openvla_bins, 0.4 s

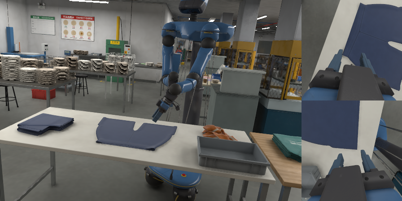R 157 29 1870, -8 96 26, -3 -26 97, 56. L 26 111 1497, -56 80 21, -1 -26 97, 56. Base. Camera 687, 8 -96 -25

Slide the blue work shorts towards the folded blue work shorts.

157 133 120 126 145 133 152 128 128 128 128 130 130 152 128 128 128
